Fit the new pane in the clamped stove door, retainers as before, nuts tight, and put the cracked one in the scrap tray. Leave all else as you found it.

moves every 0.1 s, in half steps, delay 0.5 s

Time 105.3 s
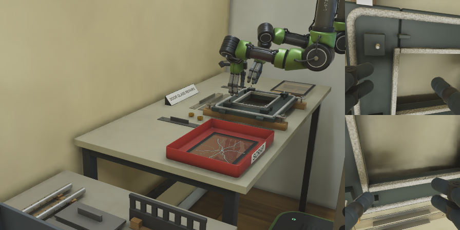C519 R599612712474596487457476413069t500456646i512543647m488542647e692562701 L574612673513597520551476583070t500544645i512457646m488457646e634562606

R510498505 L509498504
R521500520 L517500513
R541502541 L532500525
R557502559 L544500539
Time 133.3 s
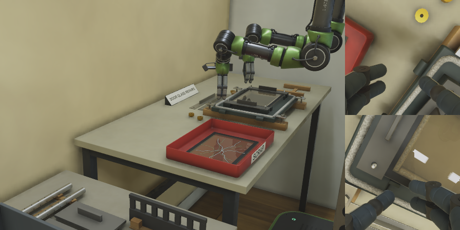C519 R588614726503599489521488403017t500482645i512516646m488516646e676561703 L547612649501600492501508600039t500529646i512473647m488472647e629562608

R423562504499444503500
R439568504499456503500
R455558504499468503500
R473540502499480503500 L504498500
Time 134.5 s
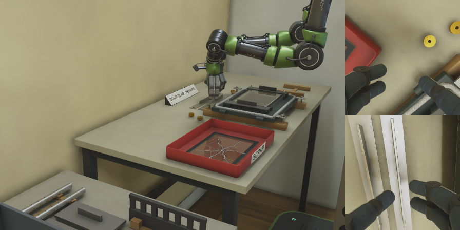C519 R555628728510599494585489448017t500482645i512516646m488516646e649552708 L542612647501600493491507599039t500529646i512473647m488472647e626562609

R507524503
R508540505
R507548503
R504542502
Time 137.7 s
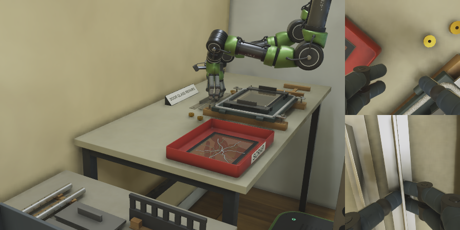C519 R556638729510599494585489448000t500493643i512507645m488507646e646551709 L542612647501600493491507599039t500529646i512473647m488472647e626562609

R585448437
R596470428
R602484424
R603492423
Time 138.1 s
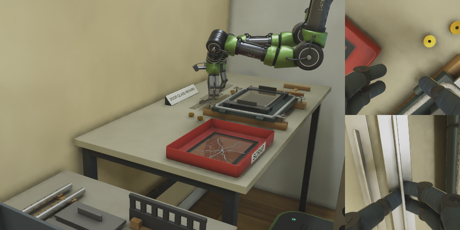C519 R559624727509599494585489448000t500493643i512507645m488507646e652554708 L542612647501600493491507599039t500529646i512473647m488472647e626562609

R605494422
R605496422
R604496421
R604496421
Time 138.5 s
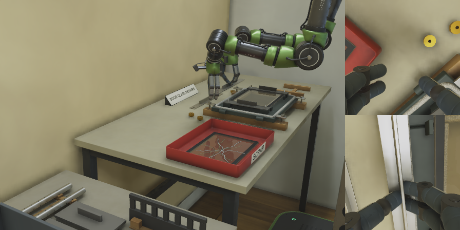C519 R573615716509599494585489448000t500493643i512507645m488507646e667559704 L542612647501600493491507599039t500529646i512473647m488472647e626562609

R602494422
R602496424t500528482m500474484
R591500433
R578504443t500527483i500474484
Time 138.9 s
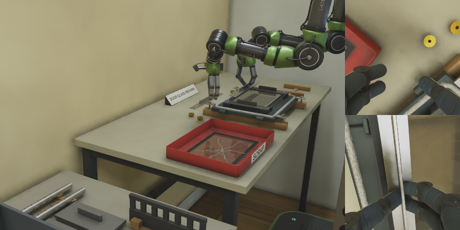C519 R591614702509599495585489448000t500493643i512507645m488507646e685562701 L542612647501600493491507599039t500529646i512473647m488472647e625562609

R555506460
R534506475
R516504488
hold
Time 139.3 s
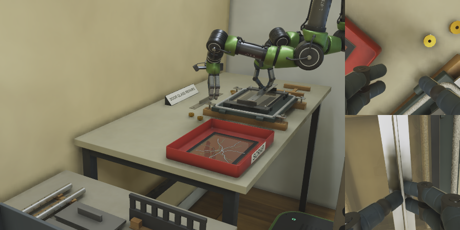C519 R609614689509599495585489448000t500493643i512507646m488507646e700561704 L542612647501600493491507599039t500529646i512473647m488472647e625561609

hold
R503498498500498500500
hold
hold
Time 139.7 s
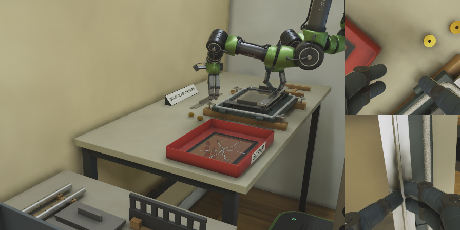C519 R618615682509599494585489448000t500493643i512507646m488507646e707560709 L542612647501600493491507599039t500529646i512473647m488472647e625561609

R504500500t500526484i500473484m500472483
R506502499500498500500
R506506499
R504508500
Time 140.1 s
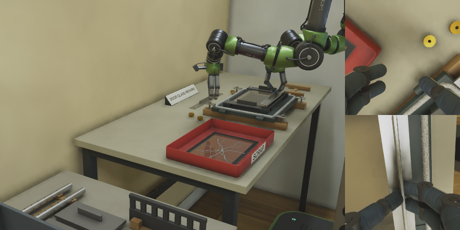C519 R618616682510599494585489448000t500493643i512507646m488507646e707560709 L542612647501600493491507599039t500529646i512473647m488472647e625561609

R503510501
R502510499
R502510499
R502510499
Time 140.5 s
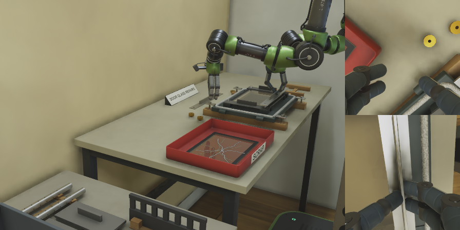C519 R619616682510599494585489449000t500493643i512507646m488507646e708560710 L542612647501600493491507599039t500529646i512473647m488472647e625561609

R502510499
R503510501
R503508501
hold
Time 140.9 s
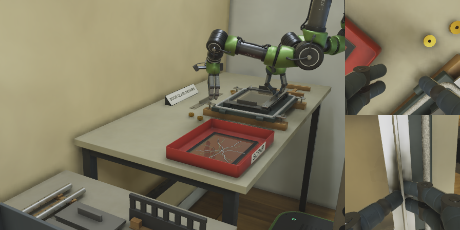C519 R619618682510599494586489449000t500493643i512507646m488507646e708560710 L542612647501600493491507599039t500529646i512473647m488472647e625561609

hold
R502502499t500522488i500477487m500476486
Rt500510496i500490495m500489495
Rt500499500i500501500m500501500
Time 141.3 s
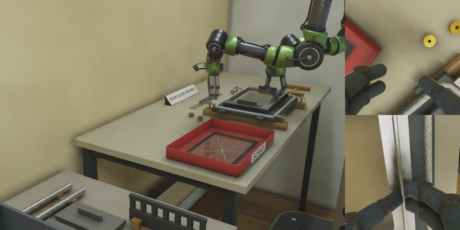C519 R619621682510599494586489450000t500493643i512507646m488507646e708560710 L542612647501600493491507599039t500529646i512473647m488472647e625561609

Rt500498500i500502500m500502500
Rt500497500i500503500m500503500
Rt500496500i500503500m500503500
Rt500493501i500506500m500507500
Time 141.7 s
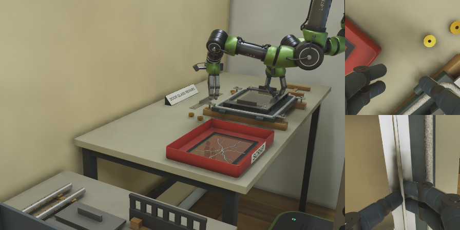C519 R619621682510599494586489450000t500493643i512507646m488507646e708560710 L542612647501600493491507599039t500529646i512473647m488472647e625561609

Rm500506500
Rt500496501
Rt500498501
hold
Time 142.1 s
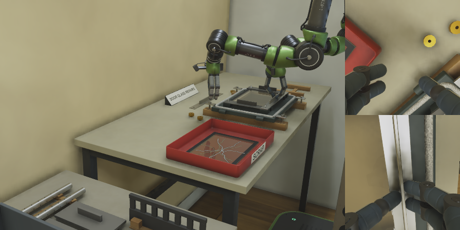C519 R619621682510599494586489450003t500490644i512510646m488510646e708560710 L542612647501600493491507599039t500529646i512473647m488472647e625561609

R502496499t500499501
R502494499i500501500
R499480503
R492464507
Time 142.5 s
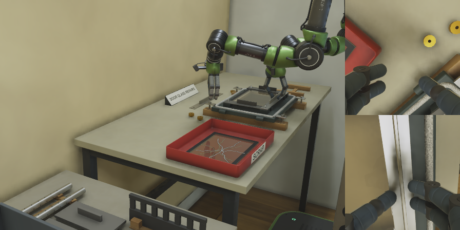C519 R619621682510599494586489450015t500483645i512516646m488516646e708560710 L542612647501600493491507599039t500529646i512473647m488472647e625562609

R470458523
R443464541
R417478560
R401488572
R393496579
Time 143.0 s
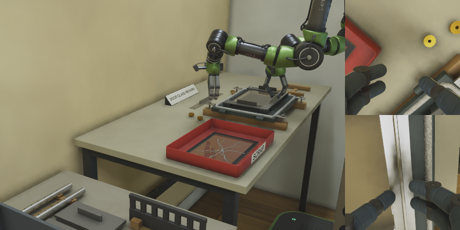C519 R618619682510599494586489450017t500483646i512516646m488516646e708560710 L542612647501600493491507599039t500529646i512473647m488472647e625561609

R390498581
R390498581
R392498580501502502500
R393498581
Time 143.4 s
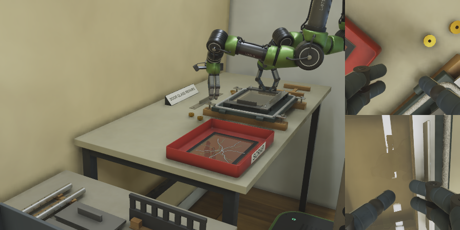C519 R608614689510599494586488450017t500483646i512517646m488516646e703561705 L542612647501600493491507599039t500529646i512473647m488472647e625561609

R392498580
R390498581
R392500580
R398510576
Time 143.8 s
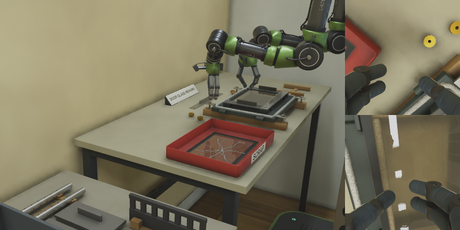C519 R586614705510599494585488449017t500483646i512517646m488516646e681561701 L542612647501600493491507599039t500529646i512473647m488472647e625562609

R409524569
R423546558
R436564548
R454566535
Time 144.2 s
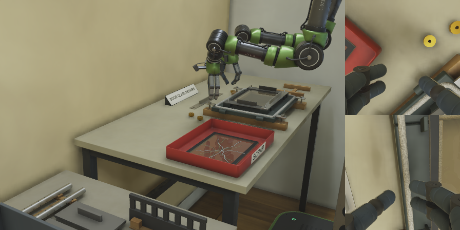C519 R568614718510599494585488449017t500483646i512517646m488516646e667559703 L542612647501600493491507599039t500529646i512473647m488472647e625562609

R468554524
R484532512
hold
hold
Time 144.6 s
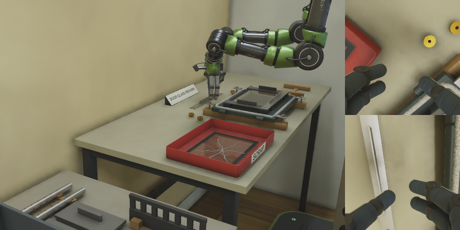C519 R552619730510599494585488449017t500483646i512517646m488516646e648552708 L542612647501600493491507599039t500529646i512473647m488472647e626562609

hold
hold
hold
hold
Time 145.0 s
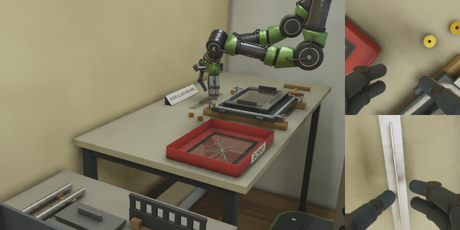C519 R546628734510599494585488449017t500483646i512517646m488516646e637545712 L542612647501600493491507599039t500529646i512473647m488472647e626562609

R503500501
R501500502
R503500501
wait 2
R502512499500502500500
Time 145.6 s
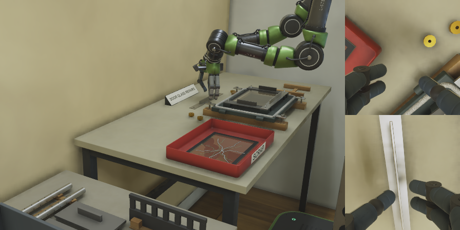C519 R546629734510599494585489449017t500483646i512517646m488516646e637546712 L542612647501600493491507599039t500529646i512473647m488472647e626562609

R502524499
R502540499
R501546502
R501540502
R503528501t500505500i500497501m500497501
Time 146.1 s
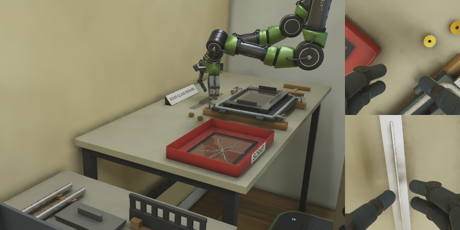C519 R546629734510599494585489449017t500483646i512517646m488516646e637545712 L542612647501600493491507599039t500529646i512473647m488472647e626562609

R504514500i500496501m500496501
R503508498t500505500i500496500m500496500
Rt500505500i500494500m500494500
Rt500505500i500494500m500494500
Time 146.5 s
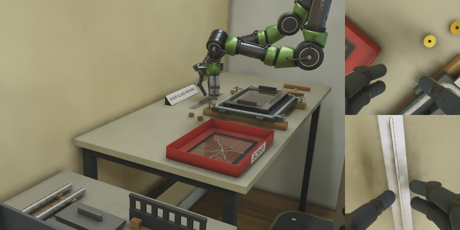C519 R546635734510599494585489448017t500483646i512517646m488516646e634543712 L542612647501600493491507599039t500529646i512473647m488472647e626562609

Rt500505500i500494500m500494500
Rt500500499i500494500m500494500
Rt500507497i500494497m500494497
Rt500519489i500484492m500484492
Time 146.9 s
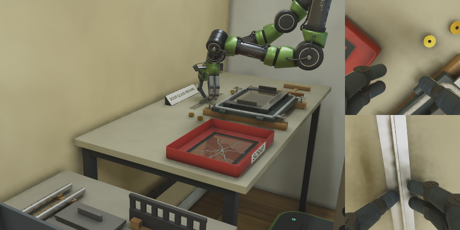C519 R546639734510599494585489448009t500487646i512514647m488514647e631540713 L542612647501600493491507599039t500529646i512473647m488472647e626562609

Rt500531480i500477486m500476486
Rt500533477i500475485m500474485
Rt500532478
Rt500531479i500475485m500474485
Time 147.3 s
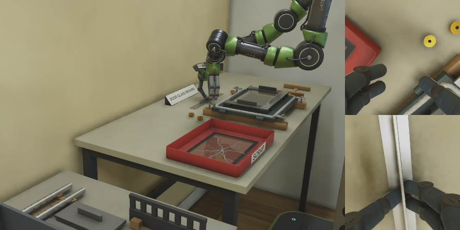C519 R546639734510599494585489448001t500491646i512509648m488509648e630540713 L542612647501600493491507599039t500529646i512473647m488472647e626562609

hold
R504496500
R504494500
hold
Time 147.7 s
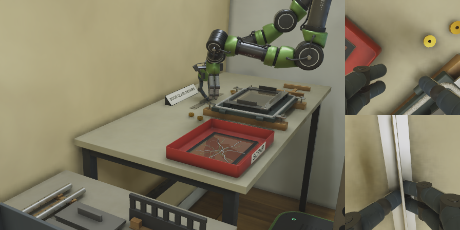C519 R546640734510599494585489448000t500492644i512507646m488507646e630540713 L542612647501600493491507599039t500529646i512473647m488472647e626562609

hold
hold
R503488501
R503478501
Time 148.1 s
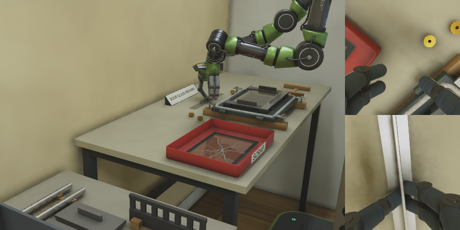C519 R546640734510599494585489448000t500493644i512507646m488507646e630540713 L542612647501600493491507599039t500529646i512473647m488472647e626562609

R503456501
R505434497
R514410489
R529400478
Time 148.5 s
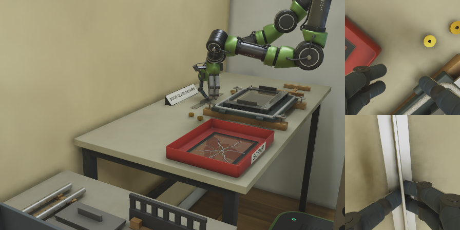C519 R546639734510599494585489448000t500493644i512507646m488507646e631541713 L542612647501600493491507599039t500529646i512473647m488472647e626562609

R551406460
R571424443
R586448427
R597470420
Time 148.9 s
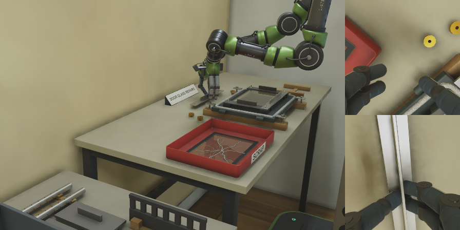C519 R546633734510599494585489448000t500493644i512507646m488507646e635544712 L542612647501600493491507599039t500529646i512473647m488472647e626562609

R601484416
R602490417
R592496423
R578502436t500530481m500474484
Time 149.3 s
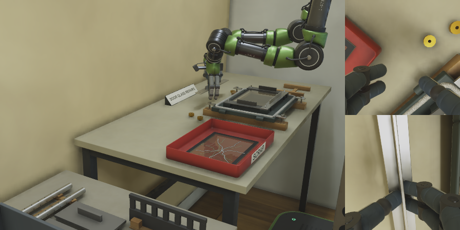C519 R553618728509599494585489448000t500493644i512507646m488507646e649552708 L542612647501600493491507599039t500529646i512473647m488472647e626562609

R555506455
R535508472
R517506485
R509502495
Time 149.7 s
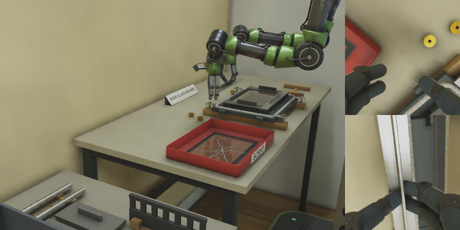C519 R570614713509599495585489448000t500493644i512507646m488507646e667559703 L542612647501600493491507599039t500529646i512473647m488472647e626562609

hold
hold
hold
hold
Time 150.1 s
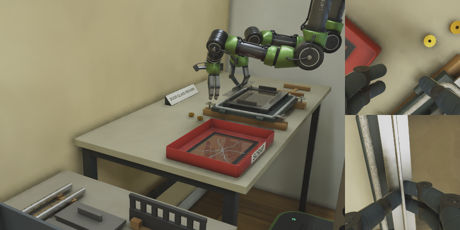C519 R581615704509599494585489448000t500493644i512507646m488507646e677561701 L542612647501600493491507599039t500529646i512473647m488472647e625562609

R500498500
hold
hold
R502498499
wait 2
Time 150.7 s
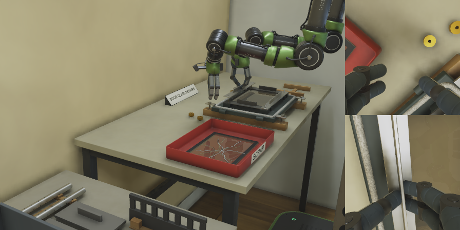C519 R582616704510599494585489448000t500493644i512507646m488507646e678561701 L542612647501600493491507599039t500529646i512473647m488472647e625562609

R504500500500498500500
R505502497
R505506497i500474484
R503508498
R503510498
R502510499
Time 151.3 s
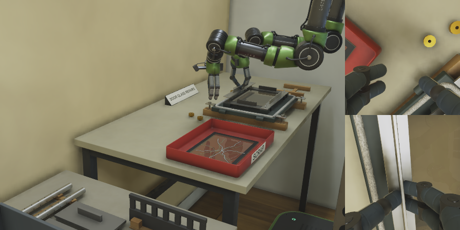C519 R582616703510599494585489448000t500493644i512507646m488507646e678561701 L542612647501600493491507599039t500529646i512473647m488472647e625562609

R502508499
R503508501
R503510501
R503512501
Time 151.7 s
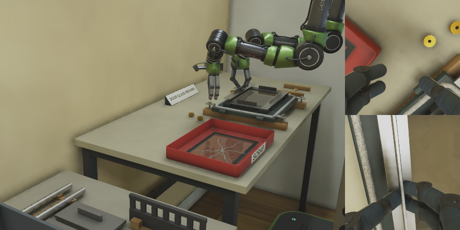C519 R582618703510599494585489449000t500493644i512507646m488507646e678561701 L542612647501600493491507599039t500529646i512473647m488472647e625562609

R502510499
hold
hold
hold
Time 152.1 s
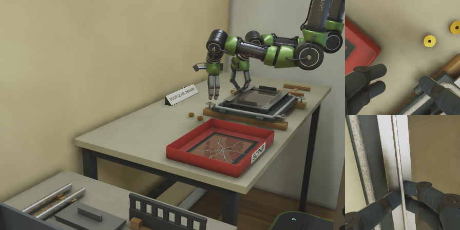C519 R582620703510599494585489449000t500493644i512507646m488507646e678561701 L542612647501600493491507599039t500529646i512473647m488472647e625562609

R503500501t500519490i500483491m500483491 L493504511500494500500
Rt500503499i500497499m500497499 L481510523500486500500
Rt500499500i500501500m500501500 L467524539500476500500
R503496501t500498500i500502500m500502500 L460540545498470501500
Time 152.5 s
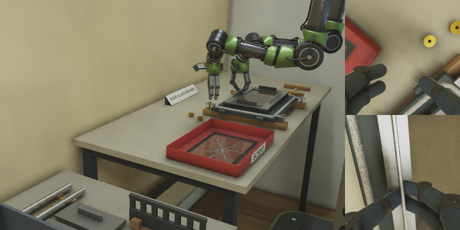C519 R582622703510599494585489449000t500493644i512507646m488507646e678561701 L542612647501600493491507599039t500529646i512473647m488472647e625561609

R504484502t500497500i500503500m500503500 L461562544498470501500
R504468507500502500500t500494500i500507500m500507500 L471572536501476502500
R509458527501508502500t500483500i500516500m500515500 L481562523501484502500
R516458553501516502500i500517500m500516500 L489544513501490502500
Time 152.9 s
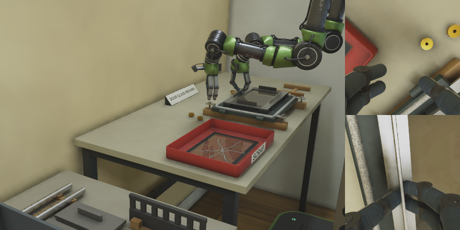C519 R582621703510599494585489449000t500491645i512508646m488508647e678561701 L540613650502600493486507599039t500529646i512473647m488472647e624561610

R525470583501526502500t500488501i500513500 L497522507
R529484606501532502500m500507500
R533494620500536500500
R533498625503538501500t500499500
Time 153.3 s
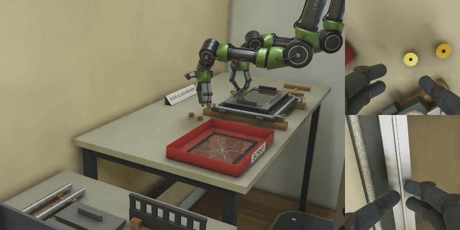C519 R582618704510599494585489448009t500487645i512512647m488512647e678561701 L533624657503600493470508595039t500529646i512473647m488472647e618560613

R533500625503538501500
R532500623503538501500
R532500623503538501500
R532504619503536501500
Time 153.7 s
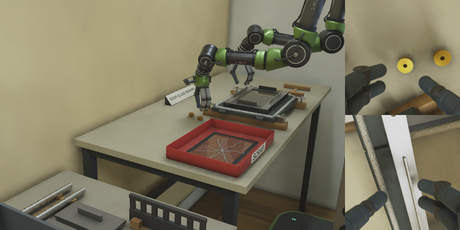C519 R586614719507599493576490436037t500472646i512527647m488526647e681561702 L532628658503600493467508594039t500529646i512473647m488472647e616560614

R531518610503534501500
R529534597503530501500
R524554582504524500500
R519566566504520500500
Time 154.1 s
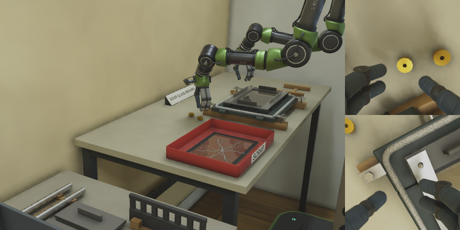C519 R592614743505600492556490418038t500472645i512527647m488527647e681561705 L532628658503600493467508594039t500529646i512473647m488472647e616560614

R513560548503516501500
R509544534
R506524517501506502500
hold
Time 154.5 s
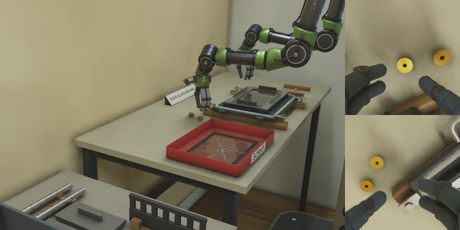C519 R596618760503600492541491409038t500472645i512528647m488527647e678561707 L532628658503600493467508594039t500529646i512473647m488472647e616560614

R503500501
hold
hold
R501514502t500501500i500499500m500499500 L497516499t500499500i500501500m500501500
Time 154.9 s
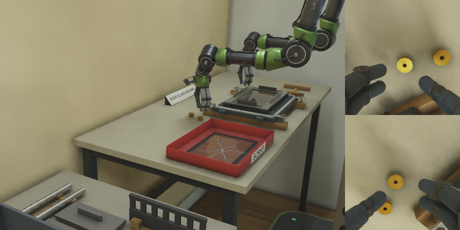C519 R598628768503600492534492406038t500472645i512528647m488527647e676560710 L532628658503600493467508594039t500529646i512473647m488472647e616560614

R498532504 L495534499
R498550504 L495552499
R498554504t500504500i500496500m500496500 L497556499t500495500i500504500m500505500
R499544503t500511500i500488500m500489500 L499546498t500488500i500512500m500512500
R501528502t500509497i500493498m500493498 L502528499t500491497i500507498m500507498
